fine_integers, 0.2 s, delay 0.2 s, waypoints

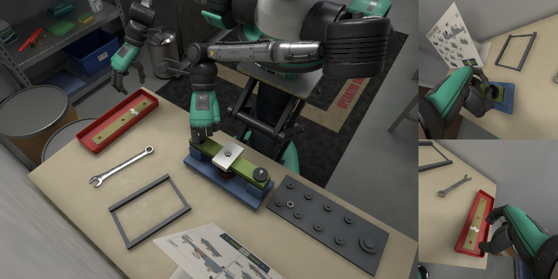R 401 -338 954, 0 1 -100, 98 -20 -1, 54, tips 15 12 125, 24 81 125, 7 81 125, -10 40 66, -22 39 60. L 441 -21 958, 0 0 -100, -81 -59 0, 5, tips 17 -33 106, 21 -60 108, 7 -45 63, -10 -43 56, -22 -42 51. Base. Camera 772 282 1542, -46 -38 -80, -60 80 -3
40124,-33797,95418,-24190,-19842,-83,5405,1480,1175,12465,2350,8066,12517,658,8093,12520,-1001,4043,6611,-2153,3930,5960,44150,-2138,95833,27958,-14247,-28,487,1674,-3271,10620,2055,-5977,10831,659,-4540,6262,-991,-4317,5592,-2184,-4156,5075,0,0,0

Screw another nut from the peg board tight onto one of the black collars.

40174,-33851,95333,-24184,-19833,-68,5368,1487,1254,12464,2349,8086,12518,655,8101,12517,-1007,4037,6543,-2136,3944,5921,44360,-2107,95799,23952,-20279,-43,0,1932,-4578,10012,2122,-4447,9923,662,-4503,6284,-1002,-4344,5588,-2067,-3980,5201,-12,-12,0
